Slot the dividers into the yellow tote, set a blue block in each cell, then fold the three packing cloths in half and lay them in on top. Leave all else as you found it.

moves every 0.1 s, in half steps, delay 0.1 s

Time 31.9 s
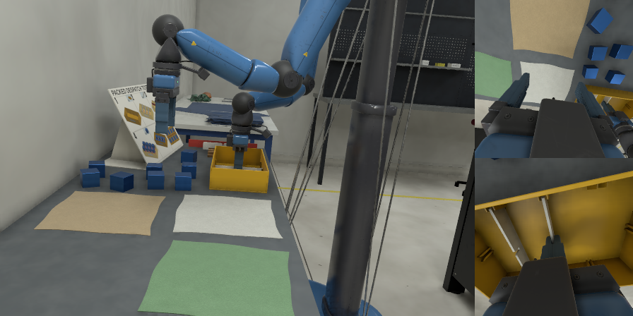C514 R506594571500600500500500600003e562518626 L457546490500600500500500600094e531511511

hold
R500502500500500500523
hold
hold
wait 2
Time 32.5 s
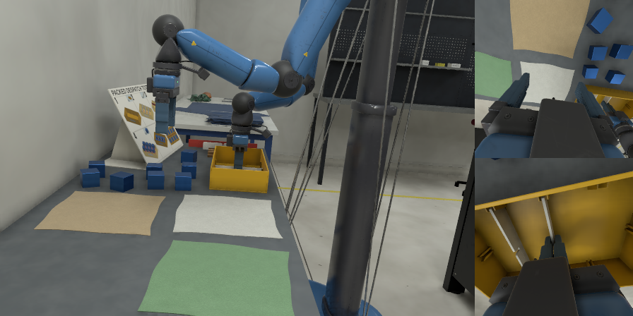C514 R506594571500600500500500600021e562518626 L457547490500600500500500600094e531511511

hold
hold
hold
R500490500
R500476500
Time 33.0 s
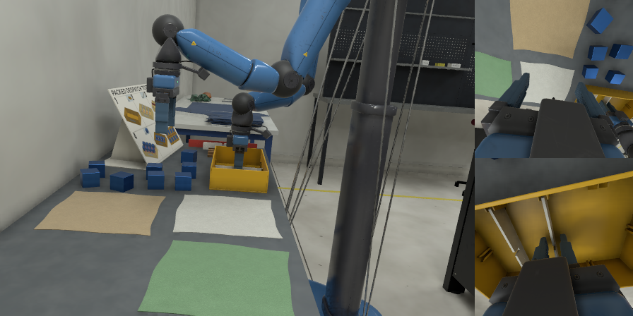C514 R506594571500600500500500600026e562518626 L457546490500600500500500600094e531511511

R500456500
R502440501
R501430506
R498430516
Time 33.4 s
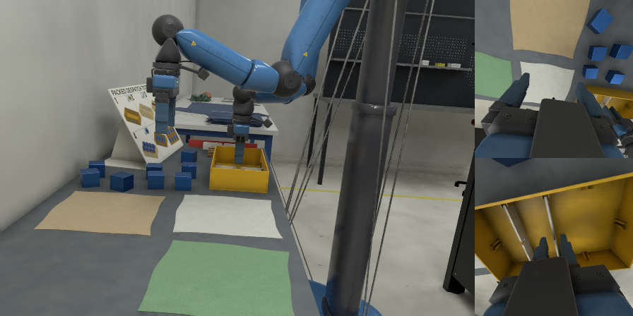C514 R506579572499600500500500600026e563518628 L457547490500600500500500600094e531511511

R494450543
R490476569
R489494585
R488498590
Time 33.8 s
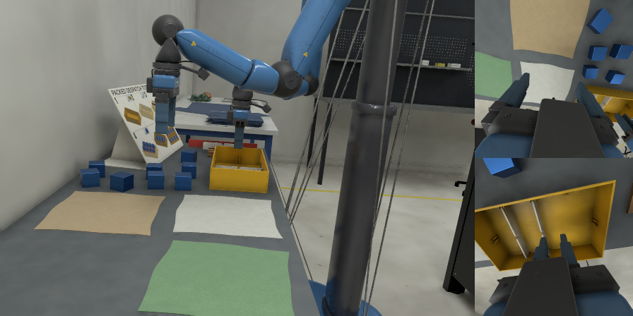C514 R504574587500600499500501600026e569518632 L457547490500600500500500600094e531511511

R488498590502498501500
R488498590
R488498590
R487498591
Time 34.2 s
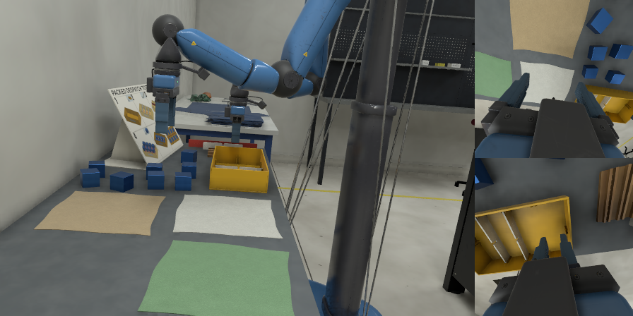C514 R502574604500600500499500600026e576517634 L457546490500600500500500600094e531511511

R487500591
R487500591
R487500591
R484502592
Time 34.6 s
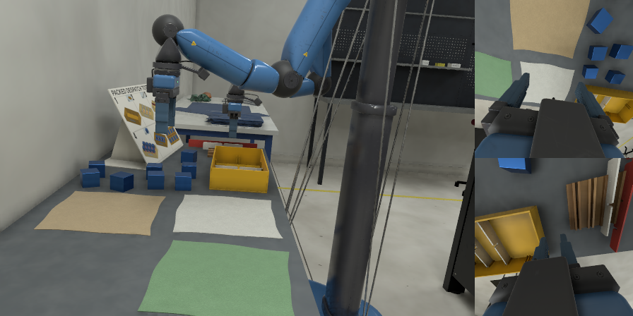C514 R499574624500600499499501600026e579517630 L457546490500600500500500600094e531511511

R478508590
R475512588
R473512586502498501500
R474516585
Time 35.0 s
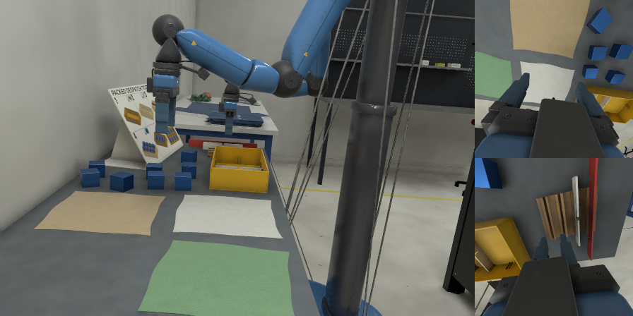C514 R494576643499600499498501600026e573518628 L457546490500600500500500600094e531511511

R478530570
R484548550
R492560526
R497562508
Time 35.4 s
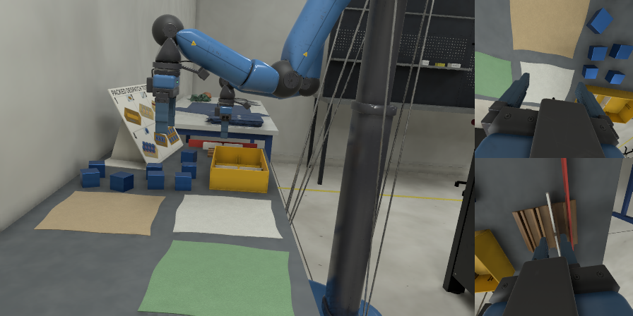C514 R491587654499600499498501600026e567518629 L457546490500600500500500600094e531511511

R500548500
R500528500
R500512500
hold
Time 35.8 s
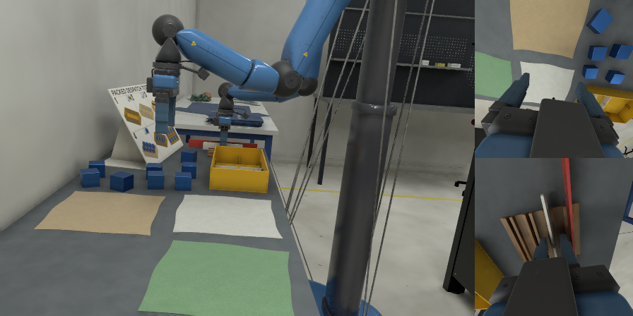C514 R491593654499600500498500600026e566518629 L457547490500600500500500600094e531511511

hold
R500498500500500500474
hold
hold
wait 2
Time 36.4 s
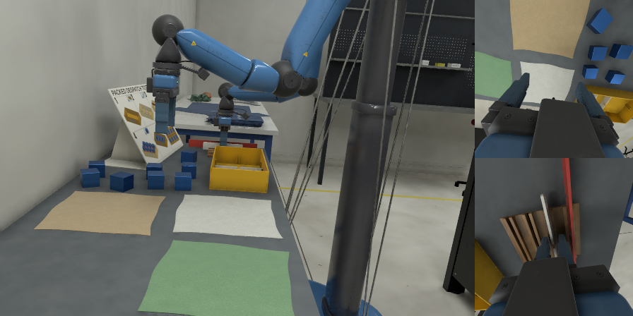C514 R491592654499600500498500600005e566518629 L457547490500600500500500600094e531511511

R500500500
hold
hold
R500490500
R500480500
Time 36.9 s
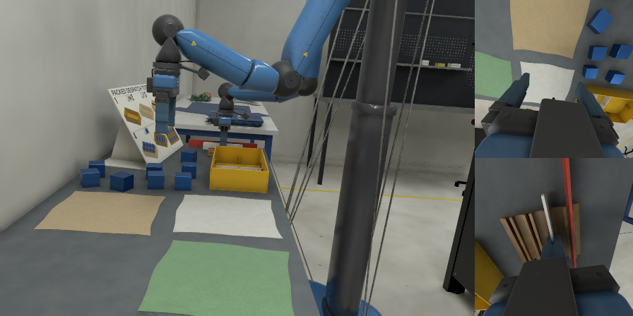C514 R491591654499600500498500600003e566518629 L457547490500600500500500600094e531511511

R501462498
R503444495
R509432484
R515432472
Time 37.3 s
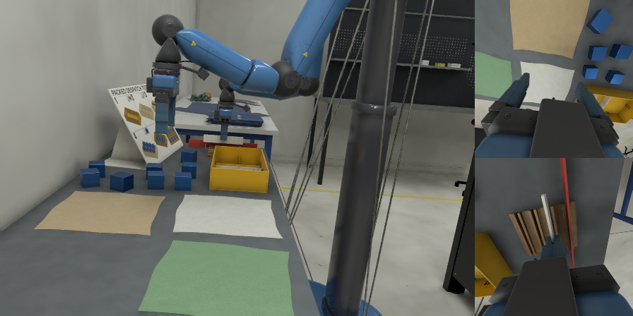C514 R492579652499600500498500600003e568518628 L457547490500600500500500600094e531511511

R520450455
R521472439
R522488427
R521496422
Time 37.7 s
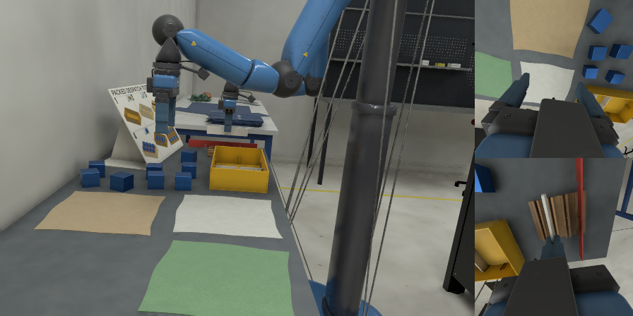C514 R496573638499600501498499600003e575518628 L457547490500600500500500600094e531511511

R522500420
R523502419499502502500
R522502417
R521500419
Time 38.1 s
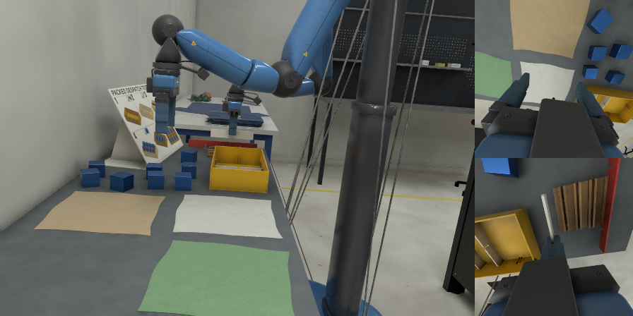C514 R501573622498600501499499600003e581517631 L457546490500600500500500600094e531511511

R521500419
R522500417498502499500
R520502416
R518506419
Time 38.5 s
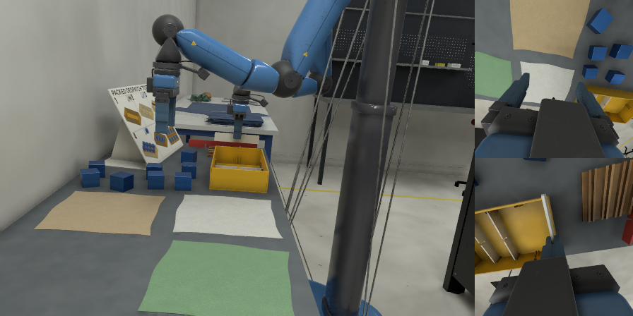C514 R506573602499600501500499600003e579517636 L457546490500600500500500600094e531511511

R510510426
R502512438
R500512456
R500508473
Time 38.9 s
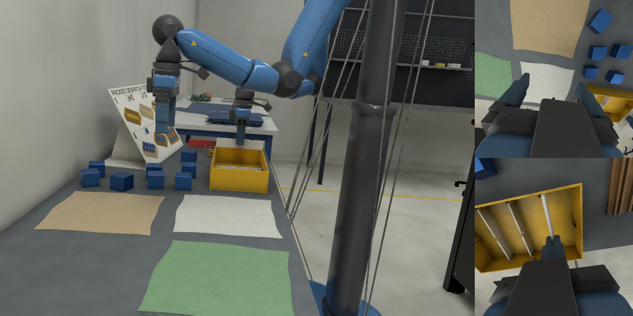C514 R507576590499600501500499600003e574518635 L457547490500600500500500600094e531511511

R501502488
hold
R500500500
hold
hold
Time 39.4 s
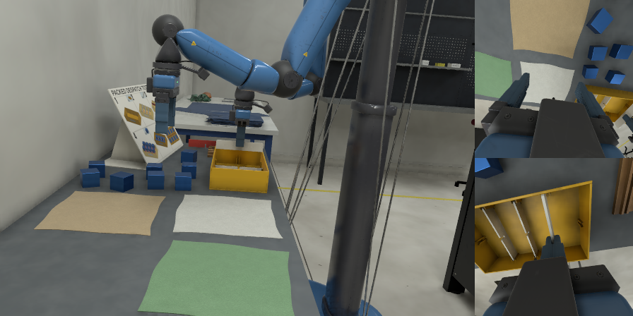C514 R507576589499600500500500600003e573518635 L457546490500600500500500600094e531511511

hold
R500502500
R499506502499500502500
R499508502
R502510501
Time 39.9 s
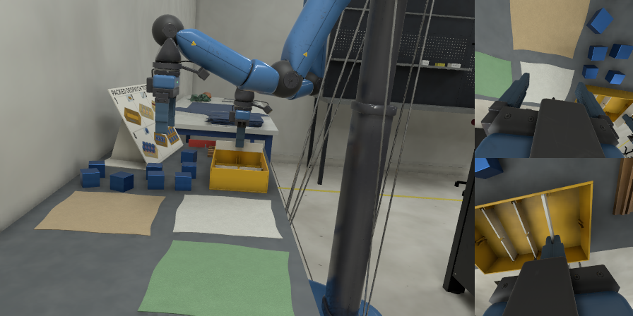C514 R506577589498600500500500600003e573518635 L457547490500600500500500600094e531511511

R502510501
R500510500
R500512500
R500512500
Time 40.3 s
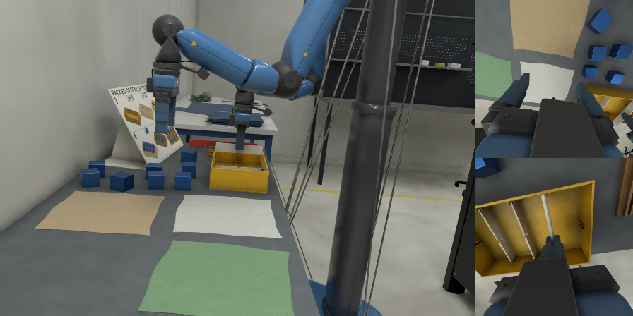C514 R507580590498600500500500600003e573518635 L457546490500600500500500600094e531511511

R500510500
R500510500
R500510500
R500510500
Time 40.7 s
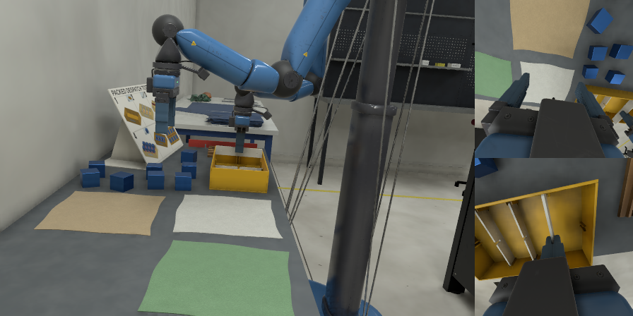C514 R507582590498600500500500600003e573518635 L457546490500600500500500600094e531511511

R500510500
R501510498
R501510498
R500512500
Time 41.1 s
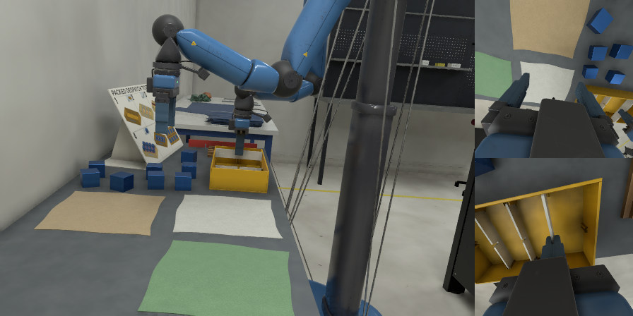C514 R507584589498600500500500600003e573518635 L457546490500600500500500600094e531511511

R500512500
R500510500
R500510500
R500510500
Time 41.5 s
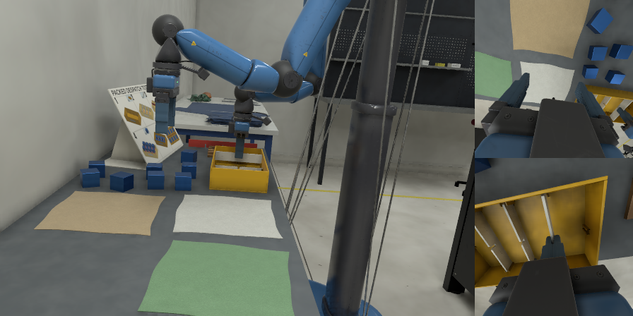C514 R507587589498600500500500600003e573518635 L457546490500600500500500600094e531511511

R500510500
R500510500
R500510500
R500510500
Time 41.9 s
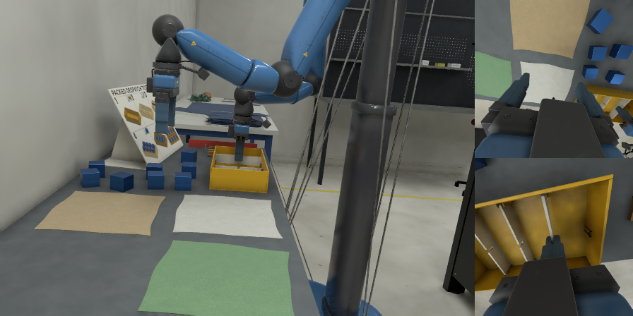C514 R507589589498600500500500600003e573518635 L457546490500600500500500600094e531511511

R500512500
R500512500
R500510500
R500510500
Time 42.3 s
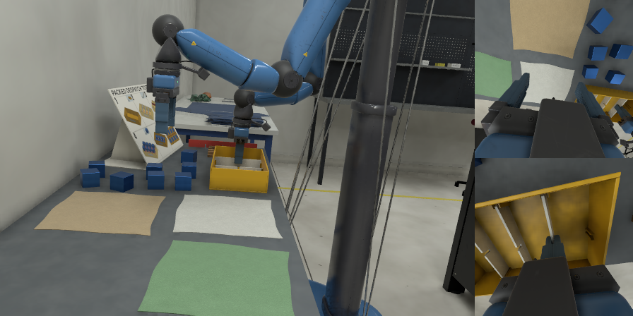C514 R507592589498600500500500600003e572518634 L457546490500600500500500600094e531511511

R500510500
R500510500
R500506500
R502504501
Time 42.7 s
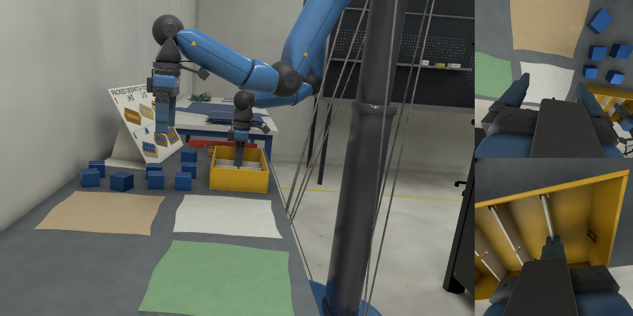C514 R507594589499600500500500600003e572518634 L457546490500600500500500600094e531511511

R502504501
hold
hold
R500500500500500500500
hold
hold
hold
R500500500500500500523
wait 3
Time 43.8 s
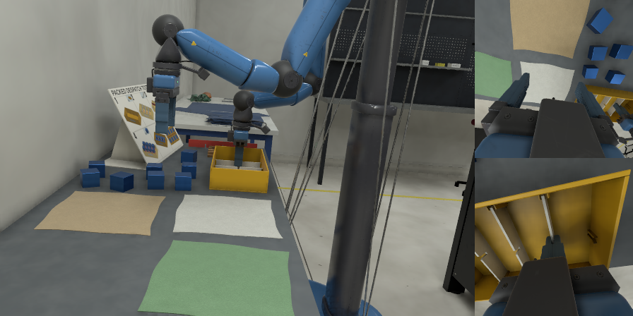C514 R506594589499600500500500600013e572518634 L457546490500600500500500600094e531511511

hold
hold
hold
hold
R502492501
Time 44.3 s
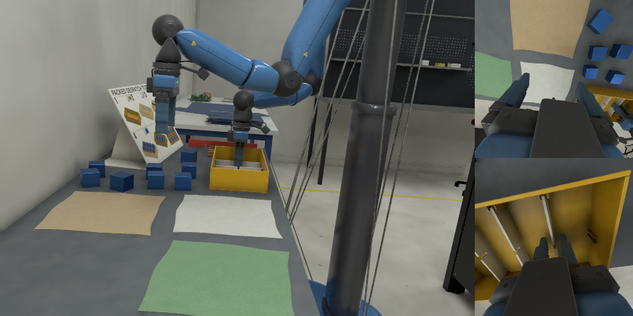C514 R506594589499600500500500600026e572518634 L457546490500600500500500600094e531511511

R502482501
R502460501
R500440500
R499430504501500498500
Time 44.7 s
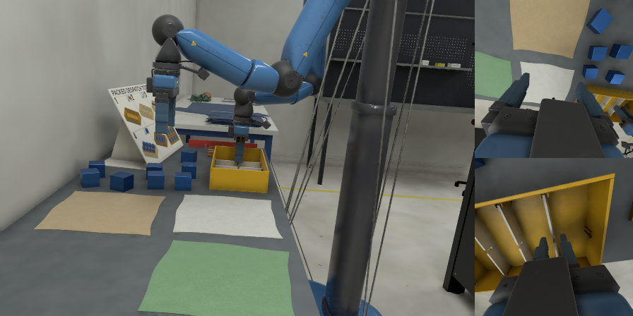C514 R507586589498600500500500600026e573518635 L457547490500600500500500600094e531511511

R498432516
R497454542501498498500
R495478570
R493492586
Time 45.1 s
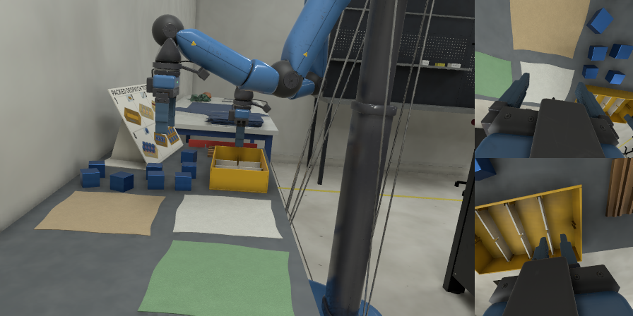C514 R506575598499600500499500600026e577517636 L457547490500600500500500600094e531511511

R492496590
R492498590
R492498590
R491498589
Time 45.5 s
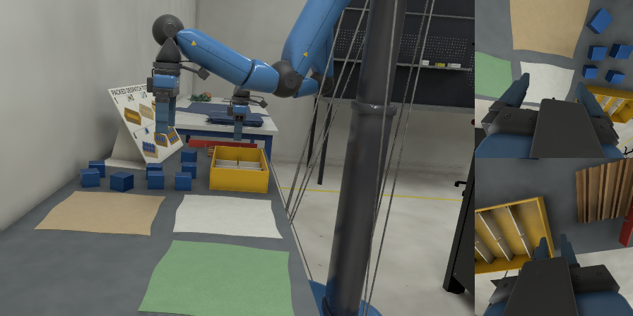C514 R504574618500600500499500600026e583516633 L457546490500600500500500600094e531511511

R491498589502498501500
R492500590
R491502592
R490506591
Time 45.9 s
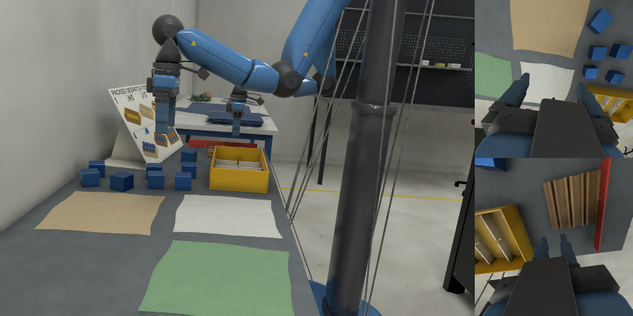C514 R502574640499600499498501600026e582517627 L457546490500600500500500600094e531511511

R490510591
R488514590
R489516585
R492532570
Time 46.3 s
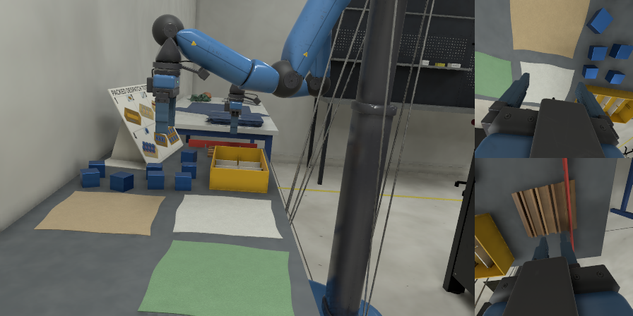C514 R500578658499600499498501600026e574518625 L457547490500600500500500600094e531511511

R494548550
R496560527
R499562509
R500546500
